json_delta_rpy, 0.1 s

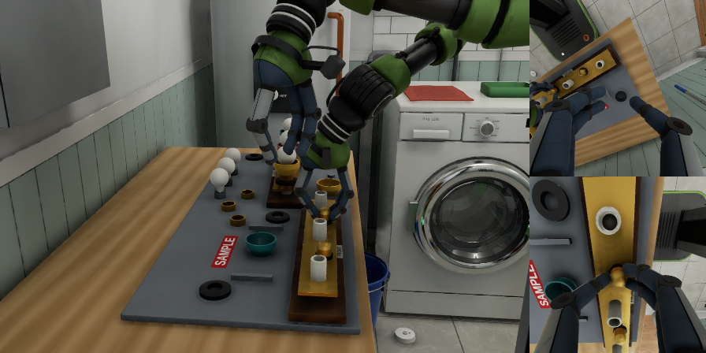R 383 38 78, -1 0 -100, -100 -8 1, 16, tips 0 -18 145, 12 14 146, -12 16 146. L 437 287 271, 0 0 -100, 57 82 0, 33, tips 0 25 145, 12 -25 147, -12 -25 147. Base. Camera 373 971 470, 12 -94 -33, -99 -13 -1

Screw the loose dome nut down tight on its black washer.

{"right": {"position": {"x": -0.1, "y": -0.2, "z": -0.5}, "rotation": {"roll": 0.1, "pitch": 0.1, "yaw": -11.3}, "grip": 0.01}}
